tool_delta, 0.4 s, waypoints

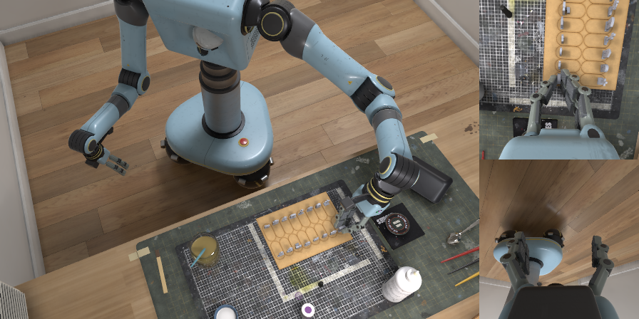R -498 1318 761, 8 98 20, -93 0 37, 104. L 253 1012 393, -38 90 -22, -41 5 91, 5. Camera 1788, -1 86 51, 100 2 0

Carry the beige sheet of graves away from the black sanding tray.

R509494490501503494460 L506500489500500500495
